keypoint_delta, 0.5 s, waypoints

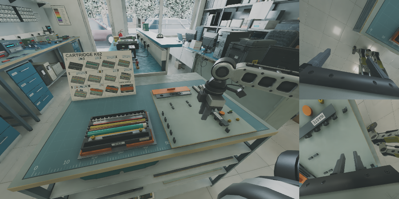R 236 334 334, -1 100 1, -9 0 -100, 26. L -478 208 13, 0 100 0, 91 0 42, 110. Base. Head -25 37. Camera 428, 0 60 80, 100 0 0

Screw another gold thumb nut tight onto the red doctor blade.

R687504538512501501493501496 L500500500 B500500500
